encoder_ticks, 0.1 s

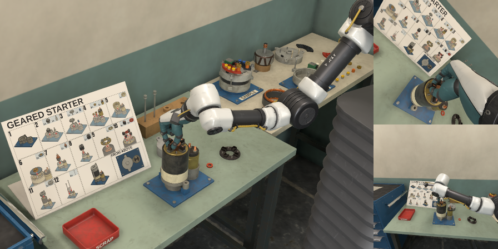R joints 34 2 70 -33 -89 65, 562 -345 185, 0 0 -100, 34 -94 0, 0, tips 15 35 124, 16 56 126, 7 43 68, -10 41 60, -22 40 55. Torso joints 449. Base. Camera 1197 760 1107, -44 -71 -56, -86 50 5
2433,2072,2846,1675,1031,2793,0,15,35,124,16,56,126,7,43,68,-10,41,60,-22,40,55,449,0,0,2048

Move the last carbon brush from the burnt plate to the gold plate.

2432,2072,2836,1675,1040,2798,0,15,38,123,17,52,125,7,43,69,-10,41,60,-21,40,55,449,0,0,2048
